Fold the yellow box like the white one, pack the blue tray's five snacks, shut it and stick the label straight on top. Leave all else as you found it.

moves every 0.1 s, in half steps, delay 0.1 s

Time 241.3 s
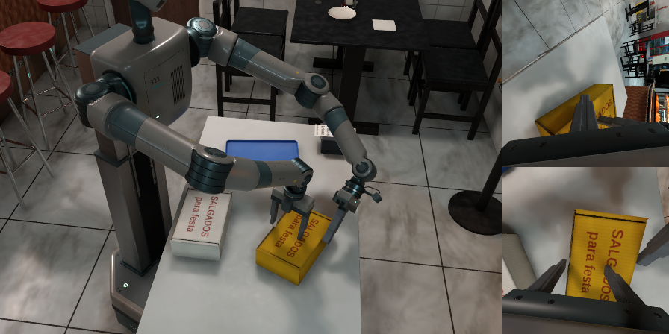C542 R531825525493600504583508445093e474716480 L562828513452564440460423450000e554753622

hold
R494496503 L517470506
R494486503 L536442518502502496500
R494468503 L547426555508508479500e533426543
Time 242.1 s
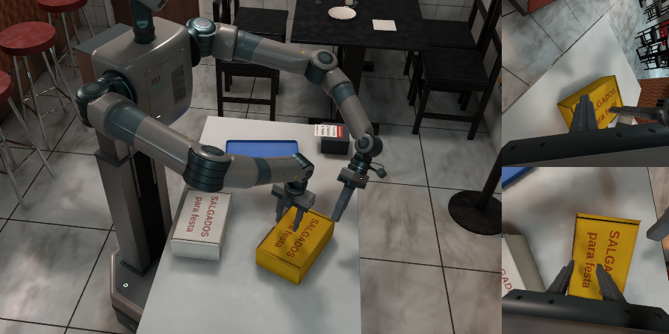C542 R532817523496599510583509445037e470712475 L571814533467582452435444449000e563730640

R538478398541508456500e379546392 L508468657528532427500e511376599
R546488377545510452500 L508468657528532427500e500382588
R550488370547512450500 L510468659529532429500
R546490382542510455500 L509470664529532429500
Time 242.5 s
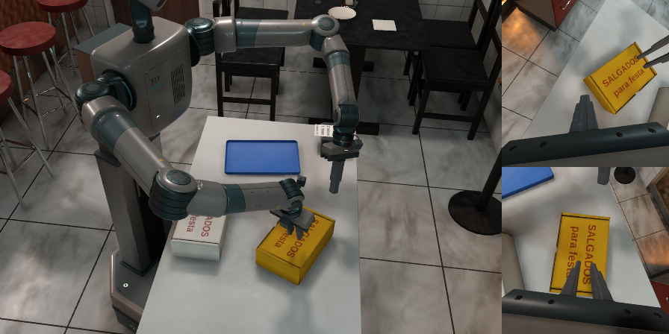C542 R539814505523591534581501442023e448721457 L572809560499595470411486457000e563709658

R538492401535508461500 L511472666530530430535e483464593
R524494436522506474500 L512476664526528434500e477496601
R512496469 L515482662524524441525e473518617
L515488662521522447500e462542629
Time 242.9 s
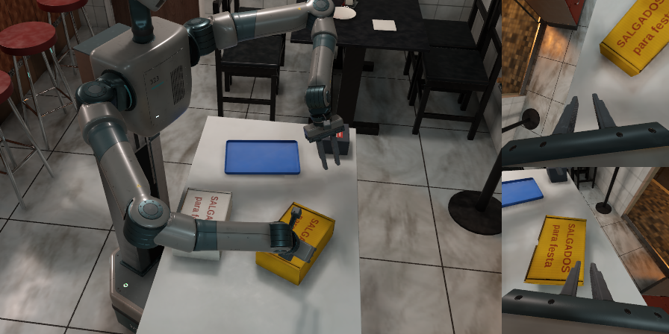C542 R545813491539580547579497439023e438732453 L574805584529594481407523472040e561705672

R500498503 L514490663520520451500e449554641
L512494664518518452500e436562648
L512492664518518452500e416556650
L510494662518518452500e401554649
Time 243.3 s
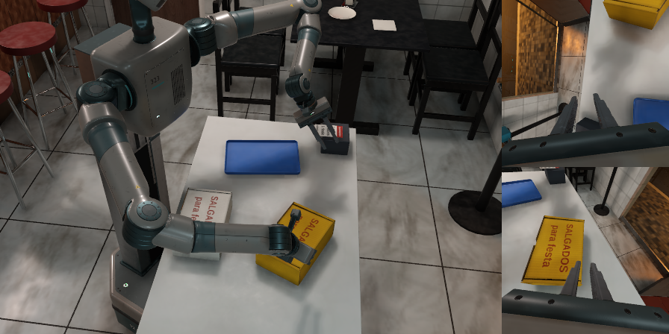C542 R545813491540579547579497438023e437734452 L577804616556582486417555489039e548715703

L512492662518520452500e383542647
L512494662520520451500
L517496655518520452500
L529518615514514462500
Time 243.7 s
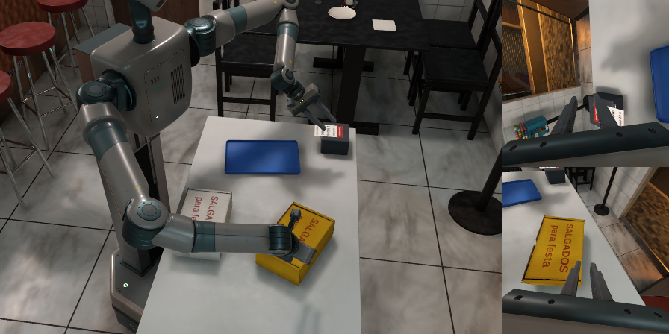C542 R545813491540579547579497438023e437734452 L579803643575565486435576505039e526721728

L545538565509508478500
L540540520
L525524501
R499500499501500499500 L504508499500500500500
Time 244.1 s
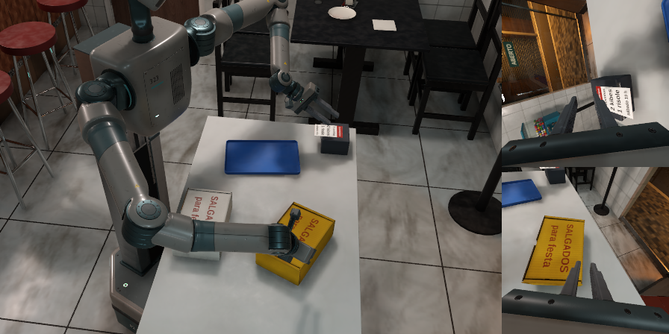C542 R545813491540579546579497438023e437734452 L585809652580558485443582511039e523721731

L496498501
hold
hold
B493495503
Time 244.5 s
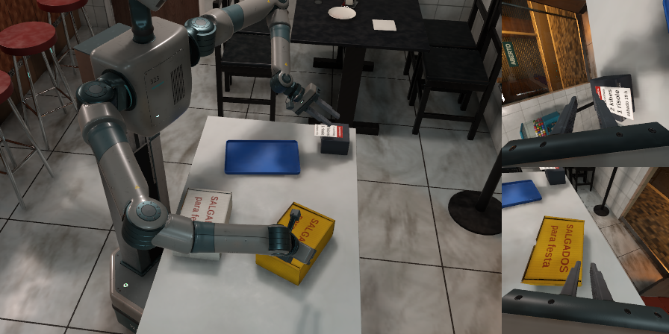C542 R545813491540579547579497438023e436734452 L585809652580558485443582510039e523721731

B481486509
B469476516
B463472519
B464473517
